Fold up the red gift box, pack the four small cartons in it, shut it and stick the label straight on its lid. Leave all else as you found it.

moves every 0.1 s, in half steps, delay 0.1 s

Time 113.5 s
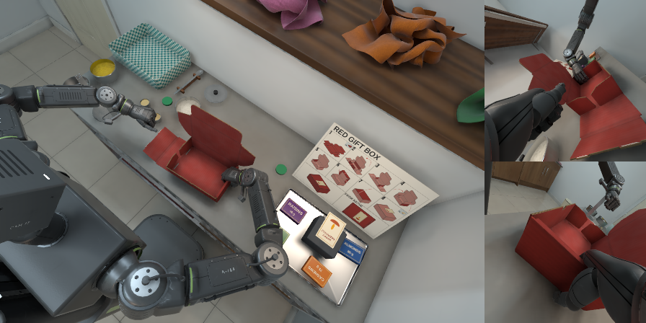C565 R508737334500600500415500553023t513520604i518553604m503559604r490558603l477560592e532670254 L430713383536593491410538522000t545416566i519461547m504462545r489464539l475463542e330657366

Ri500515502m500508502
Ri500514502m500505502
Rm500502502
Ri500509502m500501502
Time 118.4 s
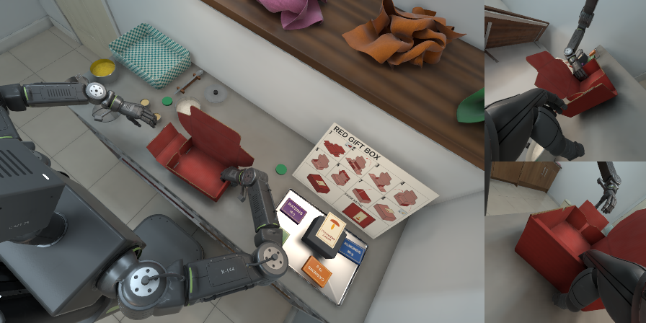C565 R507737334499600501415499553026t513520604i518559605m503559605r490559603l477561592e532670254 L420712386535593492409536519061t513497604i518424606m503424605r489423602l477423591e325653362

L520524484500504500500t500498500m500502500r500501500l500502501
L537546473498506497500t500496500i500503500m500504500r500504500l500503501
L549546465495512487500e534542521
L550524466492516476500i500503500e531542517
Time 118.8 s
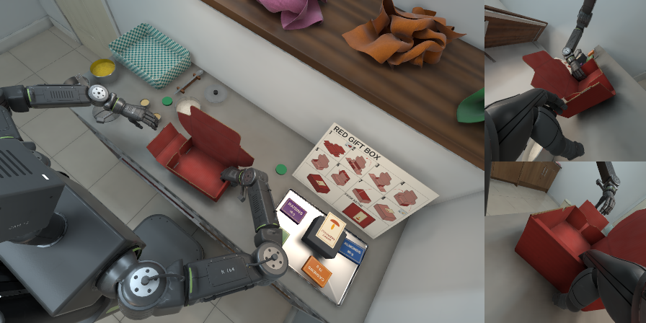C565 R507737334499600501415499553026t513520604i518559605m503559605r490559603l477561592e532670254 L424717384536593491409537521057t513495604i518425606m503426605r489425602l477425592e328657364

L548504467490518467500t500496500i500500499
Ri501499501 L548496467490518465500t500489500i500504500m500503500
L549494469489518463500t499500500i500501500m500501500e528560501
L551494468489520463500t500503500e533572497
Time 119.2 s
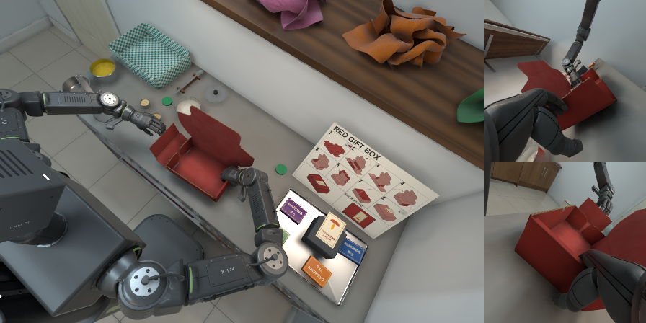C565 R507737334499600501415499553026t513520604i518559605m503559605r490559603l477561592e532670254 L432718378550584481420554527047t513489605i518428605m503429605r489427602l477426592e333665366

L566490458487526467500m500498500e549584497
Ri500499500 L582486449489534473500e570594499
Rm500499500 L590490443491536482500t500501500m500499500e583594499
L587502442495532491500e586584496
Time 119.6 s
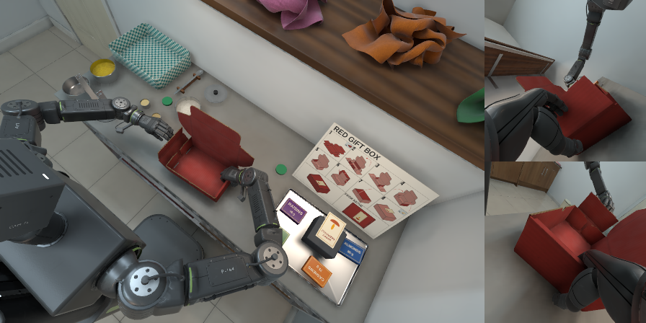C565 R507737334499600501415499553026t513520604i518558606m503559605r490559603l477561592e532670254 L444716371561572467437569535052t513493604i517429605m503428605r489427602l477426592e343680365

L573516451501524502500
L559524462509516511500i500498500
L543526474517508525500i500499500
Ri499499500 L529522482523504533500
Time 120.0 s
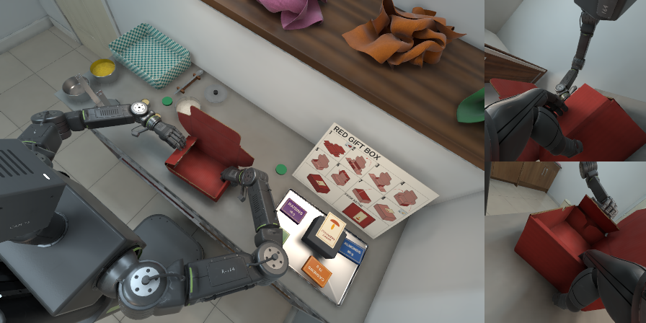C565 R507737334499600501415499553026t513520604i518559605m503559605r490559603l477561592e532670254 L455718363554573459441568544054t513494605i518428606m503427605r489427602l477426592e354686366

L520518490527502535500i500501500
L515516493527500535500
Rm500501500 L513516495527500535500
L512518496528500536500m500501500
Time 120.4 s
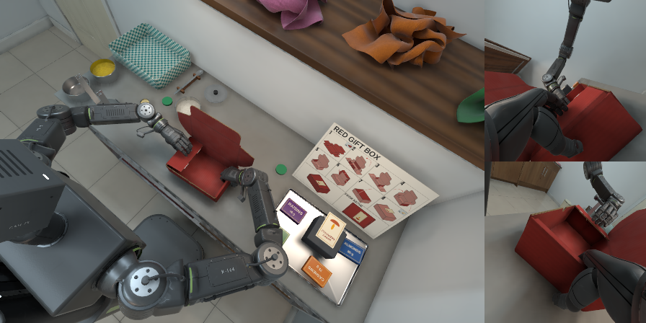C565 R507737334499600501415499553026t513520604i517559605m503558605r490559603l477561592e532670254 L458722362538588470430548553053t513494605i518428605m503428605r489427602l477426592e358681371

L512518496530500538500
Ri500499501 L512520496531500539500
L510522497531500539500e545466526
L509522498528498536500e547470521
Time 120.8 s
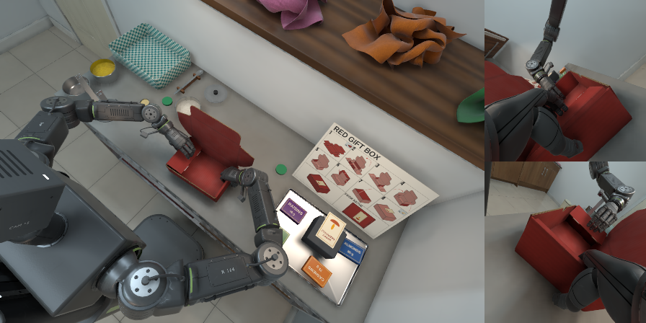C565 R507737334499600501415499553027t513520604i517559605m503559605r490559603l477561592e532670254 L459726361518597486423523559053t513494605i518428605m503428605r489427602l477426592e364676375

L504516499520498525500
Ri501499500 L503508500511500514500m500500501
hold
hold
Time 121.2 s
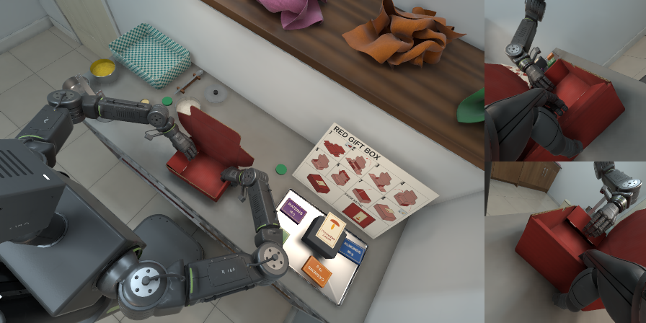C565 R508737334499600501415499553027t513520604i518559606m503559605r490559603l477561592e532670254 L459728362504600496421505560053t513494605i518428605m503428605r489427602l477426592e368673377

hold
hold
L504508502t500497500i500499500r500503500l500501500
Ri500498500 L507514502t500495500r500505500l500504500
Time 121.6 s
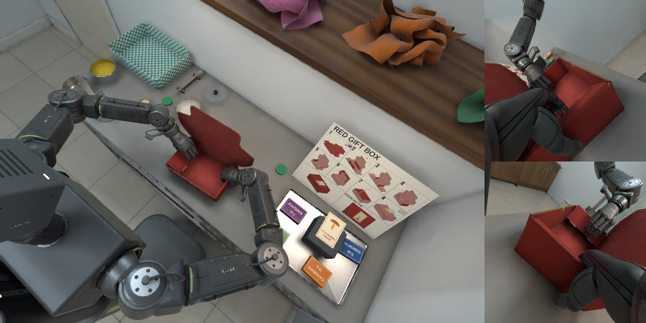C565 R508737334499600501415499553027t513520604i518559605m503559605r490559603l477561592e532670254 L459728362504600497421505561053t513493605i518428605m503428606r489427602l477426592e369673377

L506518505m500501499r500505500
L503518508t500499500r500504500l500504500
L501514512t500493500i500505500m500503499
L500510513
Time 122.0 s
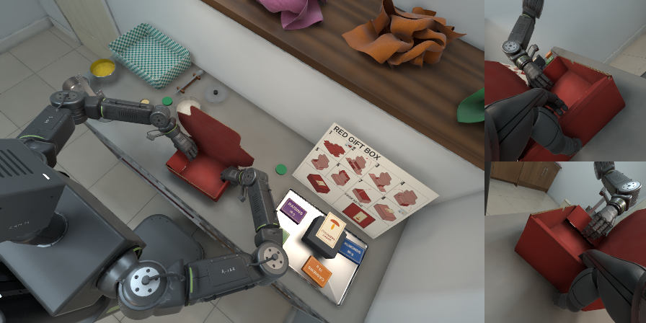C565 R507737334499600501415499553027t513520604i518559605m503559605r490559603l477561592e532670254 L460731363504600496421505561050t513490605i518428605m504429605r490432602l477431592e370675377

L500506513t500493500m500503500l500501500
Ri500498501m500499501 L499504511t500493499i500505500m500504500r500501500l500502500
L497504510t499494499i500506500m500505500l500503500
L496502508t499495499i500507500m500506500r500501500l500503500
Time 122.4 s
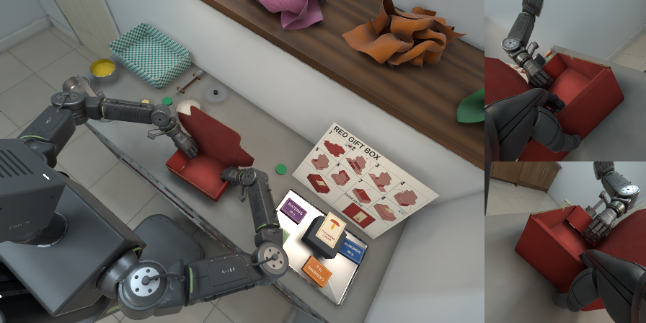C565 R507737334499600501415499553026t513520604i518559606m503559606r490559603l477561592e532670254 L460732365504600496421505561040t514484604i518431606m504432605r490433602l477433592e370675376

L495504506t499494499i499508499m500506499r500501500l500503500
L494504505t499494499i499507499m500506499l500503500
L494504505i500507499m500505499r500501500l500504500
L494504505t500495499i500507499m500505499r500502500
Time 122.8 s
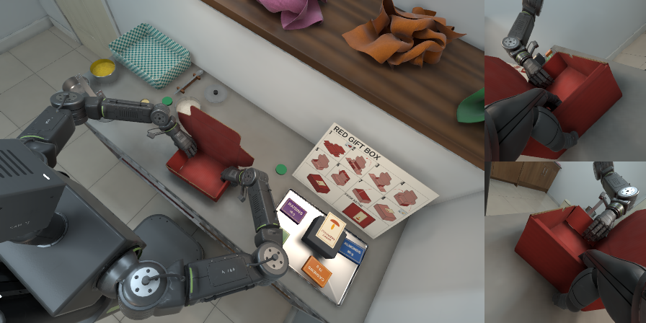C565 R507737334499600501415499553026t513520604i518559606m503559606r490559603l477561592e532670254 L459733366504600496421505561031t513479603i517435605m504436605r490434602l477436592e369675376

Rm500500499 L494504505504500505500t500494499i500507499m500505499l500503500
Ri500498499 L494506505506500508500t500494499i500508499m500506499
L494506505509500511500t500494499i500510499m500507499r500502500l500502500
L494506505510500513500t500494499i500511498m500508499
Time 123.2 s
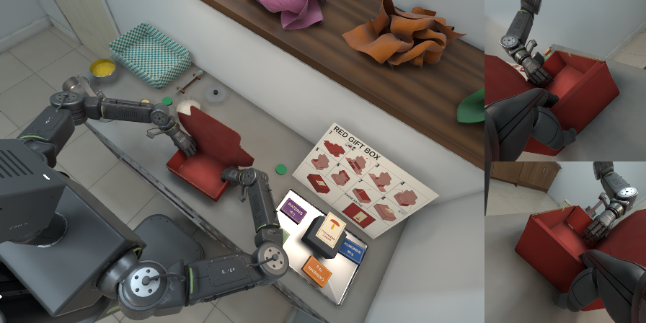C565 R508737334499600501415499553027t513520604i518559606m503559605r490559603l477561592e532670254 L458733367501600498421502561025t513474603i518436605m504437605r490436602l477440592e369674377

L495506504511500514500t500494499i499512498m500508499r500503499l500502500
L497506502511500514500t500493498i499512497m500509498
Ri500497500 Lt501493498i499513497m500509497r500503500l500503500
L497504502t501492498i500513497m500509498
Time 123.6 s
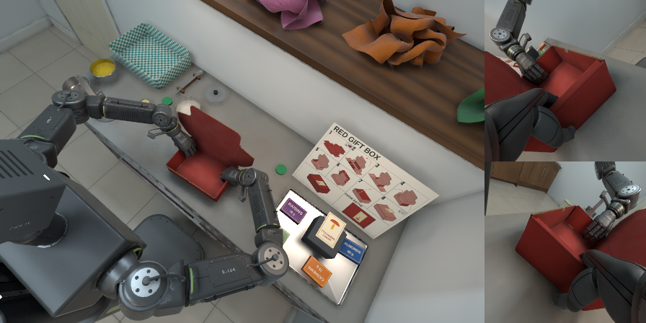C565 R508737334499600501415499553027t513520604i518560605m503559605r490559603l477561592e532670254 L458734367494600504421493561018t513471602i518440605m504441605r490439601l476442592e372673377

Ri500496500 Lt501491498r500502500
Lt501490497i500513497m500508498r500503500
Lt501488496i499514497m500509497l500502500
Lt501487495i499515496m500510497
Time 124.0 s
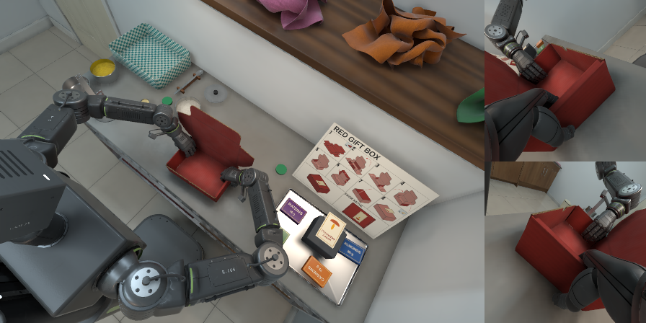C565 R508737334499600501415499553027t513520604i518560605m503559605r490559603l477561592e532670254 L458734367493600505421491561015t513470602i518442605m504443605r490442602l476444592e372673377

Lt501486495m500510497r500503499
Lt502485494i499516495m500510496l501501499
Ri500496501 L498502501t502484494i499516495m500511496r500503499
Lt502483493i499517494r500502500l500501500
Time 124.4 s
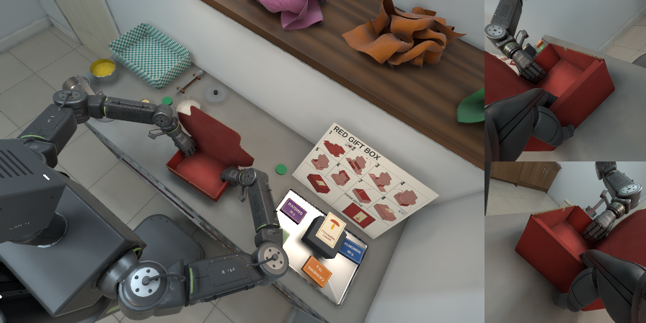C565 R507737334499600501415499553027t513520604i518559605m503559605r490559603l477561592e532670254 L457734367493600505421491561013t513469602i518443605m503444605r490444601l477446592e372673377

L500502500504500505500t502482493i499518494m501512496l500501500
Ri500496500 L500502500506500508500t503480492r500502500l500502500
L500502500509500511500t503479491i500519493m501512495r500503499
L502504499509498511500t503478490i500519493m500513495
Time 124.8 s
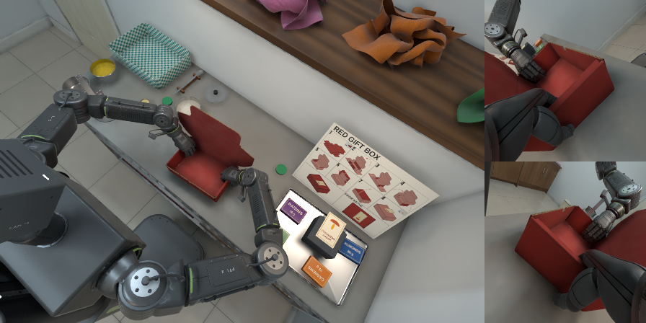C565 R507737334499600501415499553026t513520604i517559606m503559605r490559603l477561592e532670254 L457734367490599507421488561010t513468602i517445605m504445605r490446601l477447592e373673378

L502504499509498511500t503478489i500520492r500503500l500501500
L502504499509500511500t503477488i499520492m500513494l500501500
Lt504475487i499520492m500513494l500502500
Ri500497499 Lt504474486r500503499
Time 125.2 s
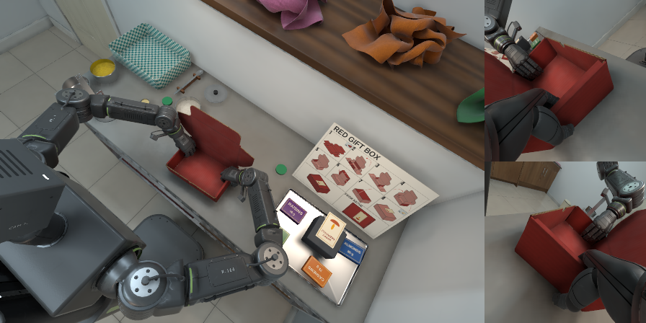C565 R507737334499600501415499553026t513520604i517558606m503559605r490559603l477561592e532670254 L457734367484598512422480560008t513467602i519447605m503447604r489448601l477449591e376672378

Lt504473485i497520491m501513494r500503499
hold
Lt504471484i498521491m501513494r501503499
hold
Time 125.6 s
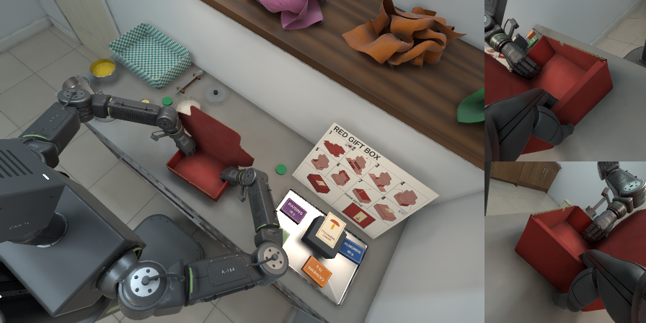C565 R507737334499600501415499553026t513520604i517559605m503559605r490559603l477561592e532670254 L457734367483598513423479560006t513467602i514448604m504448604r489449601l477450591e376672378

Lt500488497i503508500m500511498r500490500l500487500
Lt502482494i502508500m500510499r500492498
Li502509499m501510499r500492498l500488500
Ri501497500 Li502510499m501512497r500491500
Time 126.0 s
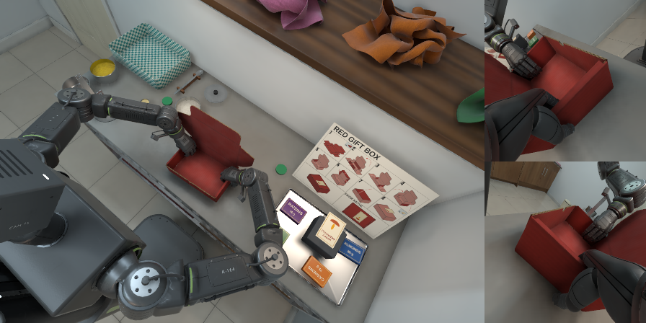C565 R507737334499600501415499553026t513520604i517559605m503559605r490559603l477561592e532670254 L457734367484598513422479560007t513468604i518448606m503449607r490442599l477438592e376672378

Lt501481493i501513497m501512496r499494501
Li499515495r499497501
Li498514495
Ri500496500
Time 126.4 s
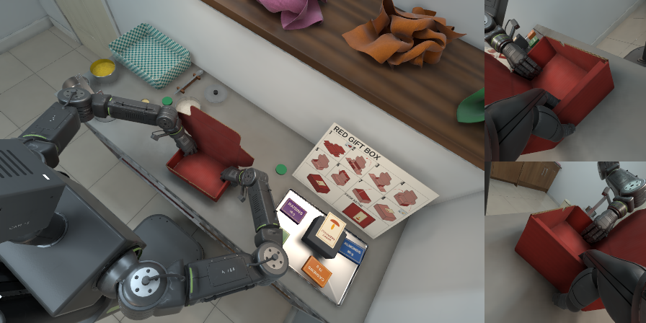C565 R508737334499600501415499553026t513520604i518559605m503559605r490559603l477561592e532670254 L458734367484598513422479559005t514468605i521450607m503451607r489436600l477436592e376672378

hold
hold
R495474491498498497500
R489434489499498498500
R484396490504498505500i500498500
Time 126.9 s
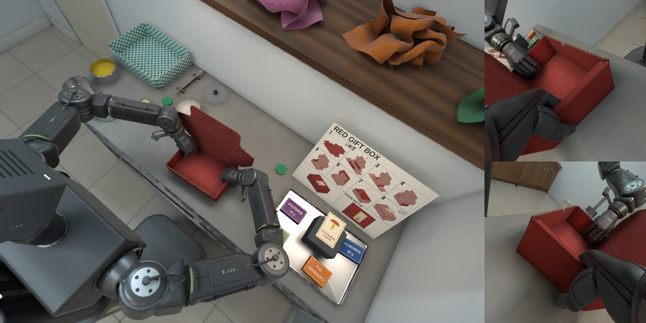C565 R507731333499600500415499553025t513520604i518556605m503559605r490559603l477561592e533668252 L458734367483598513422479559005t514469605i521451607m503452607r489437600l477436592e376672378

R480382488509502511500i500502500e517456466
R476388488513504520500i500503500e514464459
R467402487517506528500
R452438487520506532500
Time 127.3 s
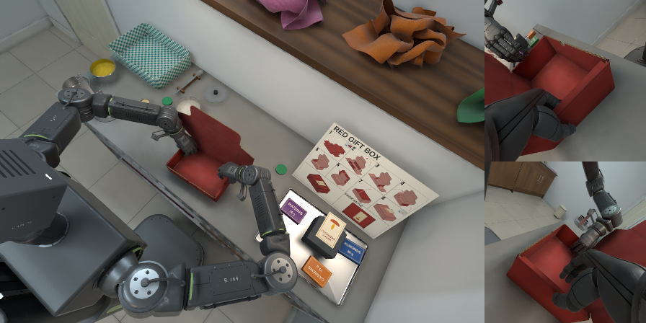C565 R503715331491599507417489554026t513520604i518558605m503559605r490559603l477561592e535662246 L458734367483598513422479559005t514469605i521451607m503452607r489437600l477436592e376672378

R435474488521508534500
R423502486523508536500
R419512487524508534500
R417516488525506536500
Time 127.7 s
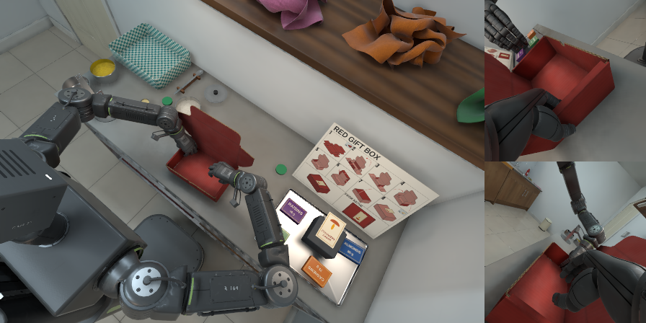C565 R491712330472594520424466555026t513520604i518558605m503559605r490559603l477561592e534666239 L458734367483598513422479559005t514469605i521451607m503452607r489437600l477436592e376672378

R421516490523506533500
R444512493517506525500
hold
hold
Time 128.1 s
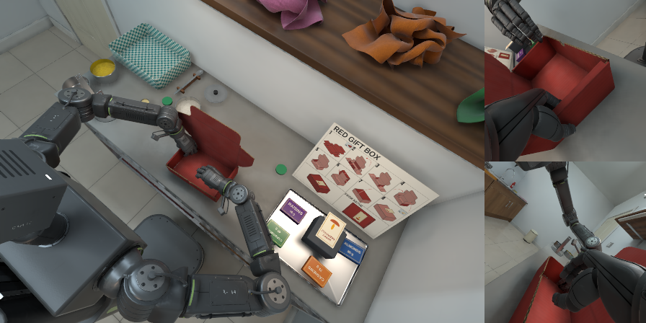C565 R481714329459586531432449552026t513520604i518558605m503559605r490559603l477561592e532673235 L458734367483598513422479559005t514469605i521451607m503452607r489437600l477436592e376672378

R496502498
hold
hold
Rt504501501i500504501m500501501
Rt524513498i501520500m500510502r499505501
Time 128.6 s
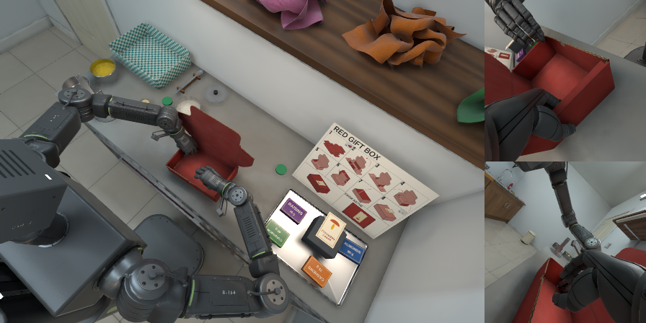C565 R480714329459586531432448552026t513520604i518558605m503559605r490559603l477561592e531674234 L458734367483598513422479559005t514469605i521451607m503452607r489437600l477436592e376672378

Rt540529488i502539493m500536502r498522501l498507499
Rt540545473i504551481m500554492r497541496l493523494
Rt519552463i503540479m500554483r497549485l491535486
Rt497544466i502525483r497542478l492531485
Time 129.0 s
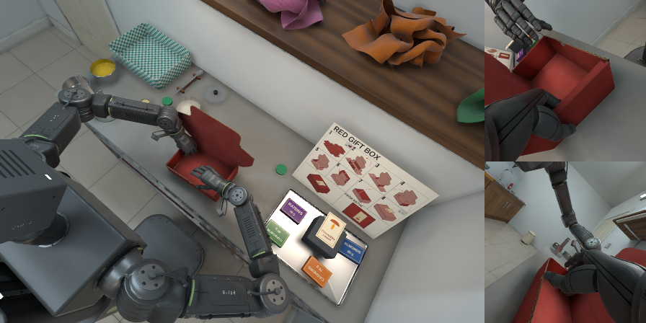C565 R480714329459586531432448552037t559560583i521609592m503610601r487597600l471581587e531674234 L458734367483598513422479559005t514469605i521451607m503452607r489437600l477436592e376672378

Rt488527480i501510491l496518488
Rt494510491i500501499
Rt496502500i499485509m501493505r500499500l500500499
Rt502497502i498466511m501473510r501483511l501493504
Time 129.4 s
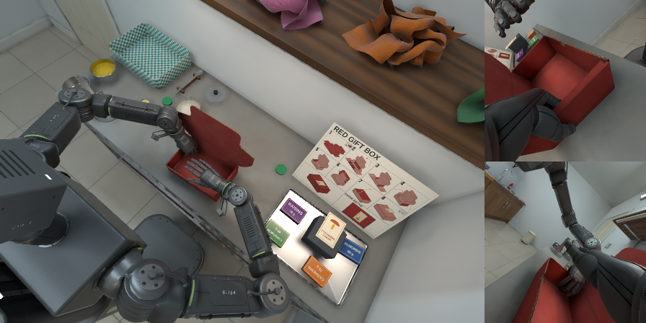C565 R480714329459586531432448552022t550586562i522617585m503624591r485621583l467599576e531674234 L458734367483598513422479559005t514469605i521451607m503452607r489437600l477436592e376672378

Rt502496504i498457504m501456506r503462512l504477508
Rt503496503i498465496m500458498r503456504l505466503
Rt504496502i499482495r502463495l504468496
Ri500493497r501480494l502480493
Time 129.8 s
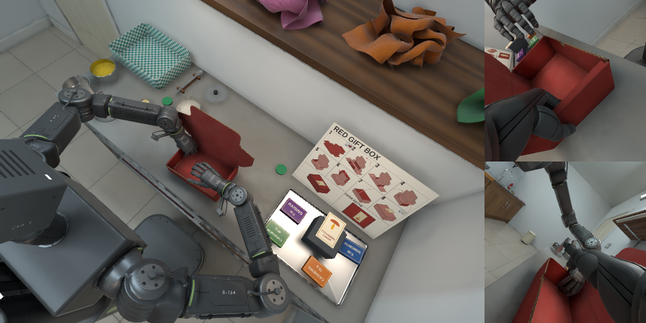C565 R480714329459586531432448552000t552582566i519570590m504575596r488574592l472566581e531674234 L458734367483598513422479559005t514469605i521451607m503452607r489437600l477436592e376672378

Ri500497498m500495497l501492496
Rr500497499l501497499
R488500507i500488493m500486492r501488493l502490494
R468502520e502502532
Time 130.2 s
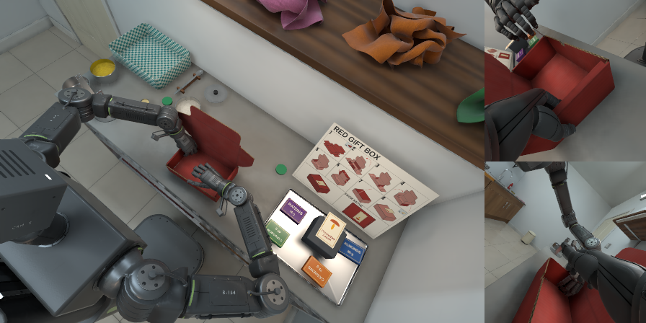C565 R480714329459586531432448552000t554580566i519567588m504571593r489566589l474558577e531674235 L458734367483598513422479559005t514469605i521451607m503452607r489437600l477436592e376672378

R447504533i500490494m500488493r501489493l501492494
R437506539i499491492m500490492r500491492l501493493
R434506542i499492492m500491491r500492492l501494493
R434506542i500493492m500492491r500493491l500495493
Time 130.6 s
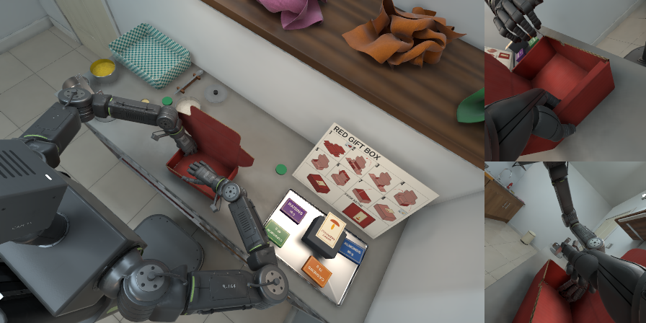C565 R471715335459586531432449552000t554580566i519551577m504553581r490550577l475545567e531675243 L458734367483598513422479559005t514469605i521451607m503452607r489437600l477436592e376672378

R434506542i500495492m500494491r500494491l500496492
R434506542i500495491m500495490r500495491l500497492
R434506542i500495491m500495490r500495491l500497492e489500570
R434506542i500495491m500494490r500495490l500496492e487496574
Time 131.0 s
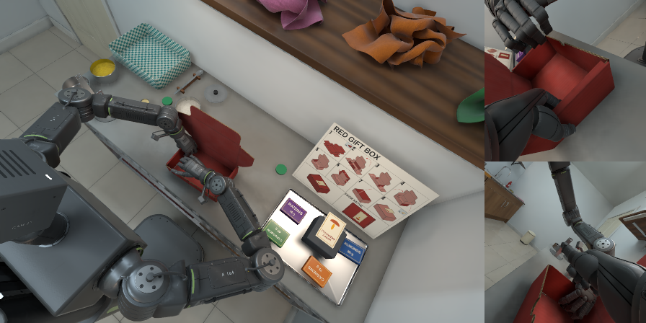C565 R462717341459586531432449552000t554580566i519546568m504547571r490544567l475541558e529677254 L458734367483598513422479559005t514469605i521451607m503452607r489437600l477436592e376672378

R435506540i500496491m500495490r500495490l500497492e484494574
R435506540i500500499m500500499r500500499l500500499e481492573
R441510536t499501500i500500499m501500500r501500500l500500501e478498566
R451518531t497501500i500500499m500500499r500500499l501500500e476504554
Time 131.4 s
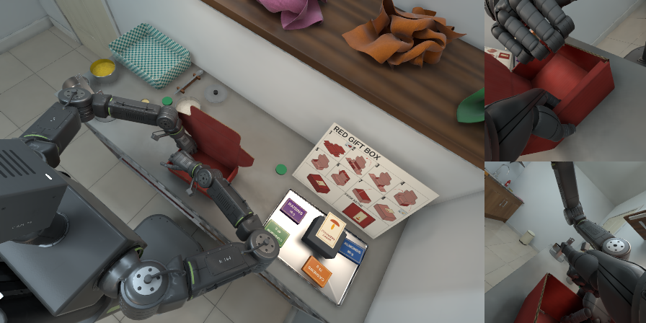C565 R451718348459586531432449552000t554580566i519542560m504542563r490540559l475538552e526676266 L458734367483598513422479559005t514469605i521451607m503452607r489437600l477436592e376672378

R465528520t496502500i500500498m500500498r500500499l500500499e479516534
R480534510t495502500i500500498m500500497r500500498
R492534503t495502499i500500498m500500497r500500498l500500499
R497530500i500500498l500500499
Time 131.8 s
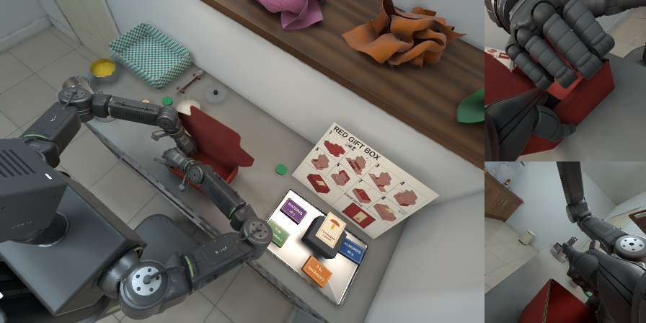C565 R445723352459586531432449552000t550582566i519542559m504543561r490540558l476538551e523679271 L458734367483598513422479560005t514468605i521451607m503452607r489437600l477436592e376672378

R499524498t497501499i500500497m500500497r500500497
R499520498t498501500i500500497m500500497r500500497l500500499
R499518498i500500497m500500497l500500499
R499520498i500500497m500500497r500500497
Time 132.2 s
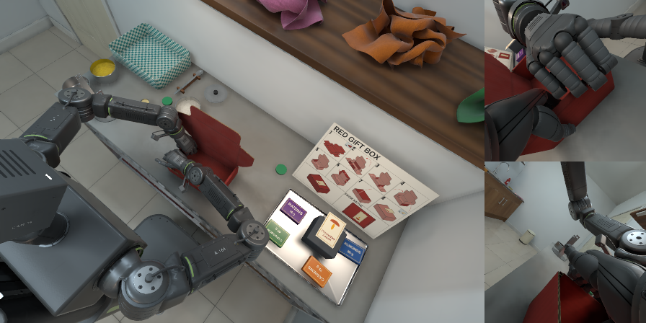C565 R445726352459586532432448552000t546584566i519542555m504543557r490540555l476538550e522682270 L458734367484598513422479559005t514468605i521451607m503452607r489437600l477436592e376672378

R499524498l500500499
R500528497i501500497m500500497r500500497l500500499 L497506500
R500530497 L497508500
R500532497i500501497m500500497r500500498l500500499 L497510500
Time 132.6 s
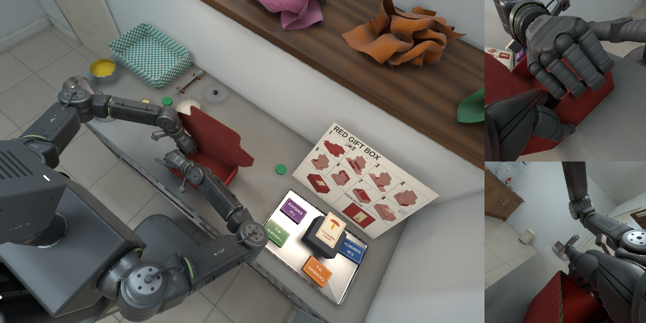C565 R445726352460586532432448552000t546584566i519542552m504544556r490540552l476538549e521683269 L458734367484598513422479559005t514468605i521451607m503451607r489437600l477436592e376672378

R499530498i500501497r500501498
R499530498r500501498l500500499
Ri500501497r499501498
Ri500501497m500500497r499501497l500500499
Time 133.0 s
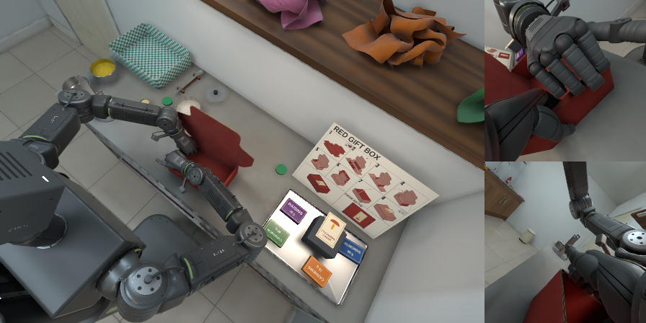C565 R445727352460586533432448552000t546584566i519541551m504544555r490540550l476538548e521683269 L458735367484598513422479559005t513468605i521451607m503451607r489437600l477436592e376673378

hold
Ri500501497r500501497
R499522498r500501497l499500499 Lt501485495i498510497m501508497
R499490498i500501497 Lt500495499i499503499m500503499
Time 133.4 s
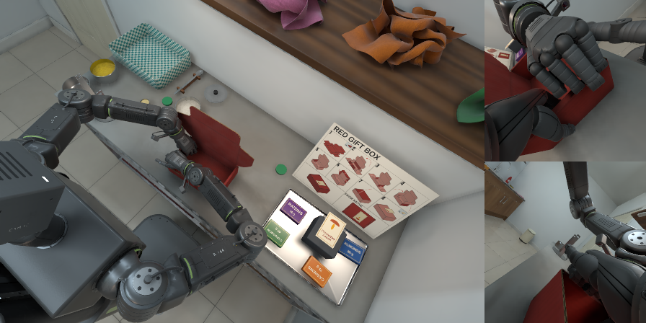C565 R445727352460586533431449552000t546584566i519540548m504544555r489539548l476538547e521683270 L458735367484598513422479559005t513468605i521450607m503451607r489437600l477436592e376673378

R503456495r500501497e521456507 Lt500501500i500499500m500499500r500499500
R523430484494500499500m500500497l500500499e539426498 Lt500501500i500499500m500499500r500498500l500498500
R549418469492502493500m500501497r500501497 Lt500502500i500498500m500498500r500497500l500497500
R580434453489502489500i501502499m500501497 Lt499502500i500498500m500498500r500497500l500496500
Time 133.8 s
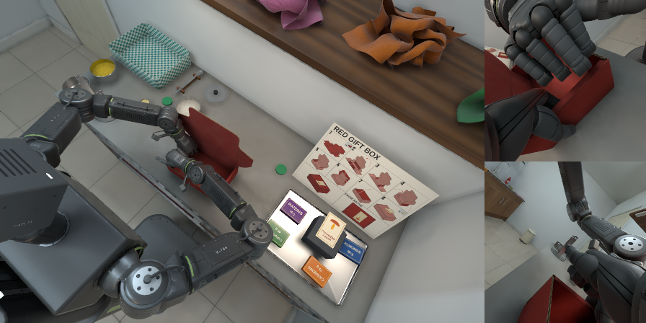C565 R449719350461587530431451553000t546584566i519539547m504542554r490538547l475538546e527672269 L458735368483598513422479560009t514470605i521448607m503449608r489435600l477435592e376672378

R601452444486504485500m500501497r500501497l500500499 L499496496t499506500i500494499m500494499r500494501l500495500
R613466440485504484500m500501497e539448414 L499462496t499512499i500490498m500490498r500489501l501492500e499478508
R616470437485504481500m500501497r500501497e534448413 L500424497t499517498i498486497m500488498r500488501l501490499
R617472439485504481500m500501497l500500499e526452413 L499394498t500511499i497492499m500492499r501490501l501494499
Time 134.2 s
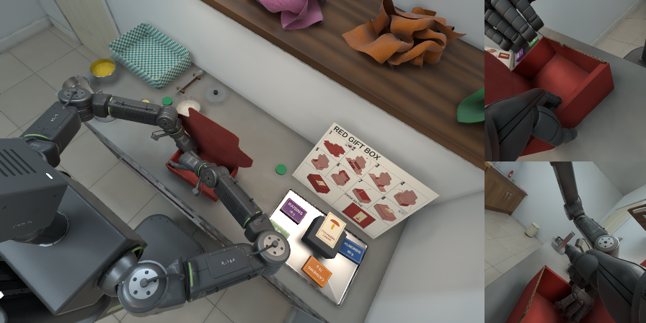C565 R467712341470592524429461559000t546584566i520539547m504541552r490537545l475538545e534662256 L458730367483598513423479560028t513480604i521439605m503440606r489425601l477426592e375670379

R617472439484506482500m500501497r500501497e521454413 L496384498499498498500t500505500i497497500r501496501
R619472438484506482500m500501497 L482388496497490492500t500499501r501500500
R619472438484506482500m500501497l500500499 L462398494493482488500r500503500l499501501
R619472438484504482500m500501497r500501497 L443418492490474480500t500499500i500501500r500504500l499503501
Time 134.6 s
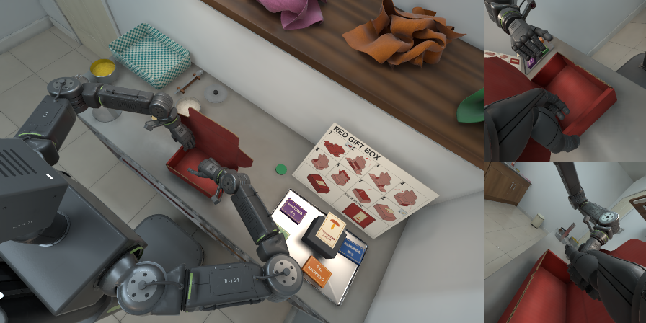C565 R487708331480597517428474564000t546584566i520539547m504540550r490536543l475538545e537655242 L455712367486598511419482556036t513485605i518436605m503436606r490422602l477424591e370662381

R617472439484504482500m500501497 L429436490486468475500r500504500l500504501
R617472439482504481500m500501497l500500499 L421448490486464473500r500505500l500503500
R611474441485504481500m500501497r499501498e496468450 L419454490485462471500r500505500l500504500
R581482457489504486500m500501497r499501498 L419454490485462471500r500505500l499502500
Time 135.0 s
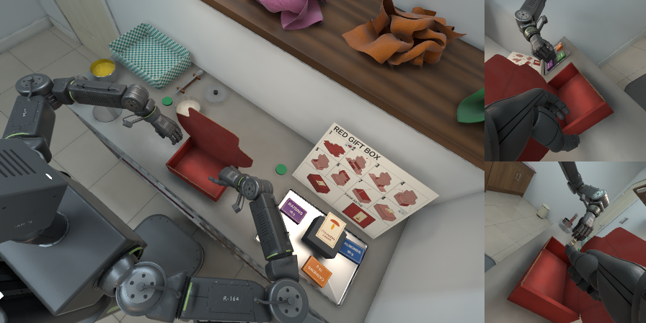C565 R509703320492599508427488568000t546584566i520539547m504539548r490536540l475538544e537651230 L442701365502600501407502537036t513485604i518437605m503436606r490428602l477429592e349658377

R544490476m500501497l500500499 L423456489486464473500r500504500l500505500
Rm500501497r500502498 L445470492490474480500r500504500l500504500
Rm500502497 L471484495r500504500l500504500
Rl500500499 L490496497r500505500l500502500
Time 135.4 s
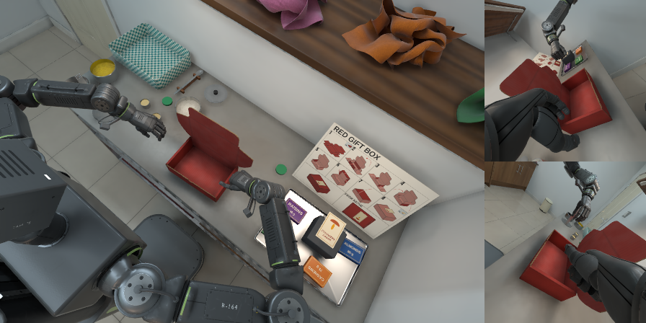C565 R513702318494600506428491569000t546584566i520539547m504538545r489535539l475537543e536649228 L434696364513599497404513524036t513485604i518437605m503436606r490432602l477433592e333652368

Rm500502498
hold
hold
Rl500500499
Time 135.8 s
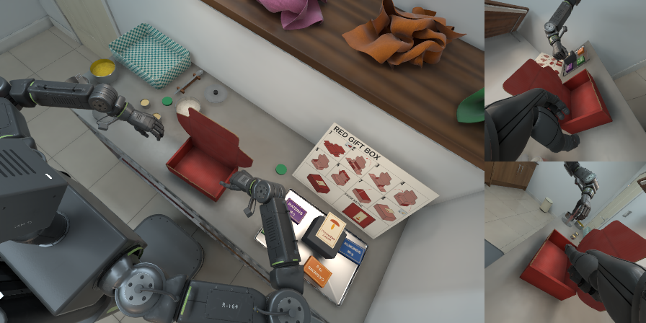C565 R513702318494600506428491569000t546584566i520539547m504538545r489535539l475537542e536649228 L434696364513599497404514523036t513485604i518437605m503436606r490436602l477434592e332652368

hold
R498498497 L497500500
hold
Rl500501499
hold
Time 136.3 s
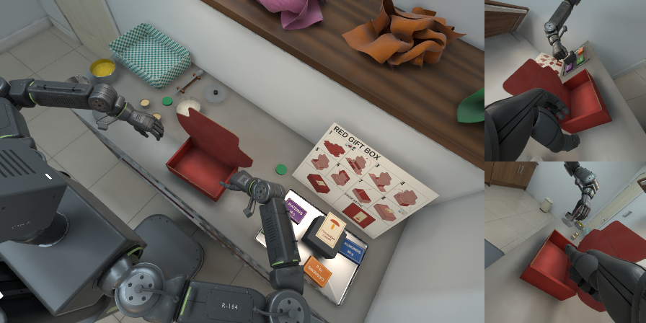C565 R513702317494600506428491569000t546584566i520539547m504538545r489535539l476537541e536649228 L434696364513599497404514523036t513485604i518437605m503436606r490436602l477434592e332652368

hold
Rt502498501i500498499m500501497r500502498
Rt513484511i499488515m500495505r500498500l500499500
Rt512457528i498495541m500497534r501490520l502493509
Rt491431537i498525558m499529560r501506553l504495530
Rt458422528i498556545m499550555r500545563l504518547
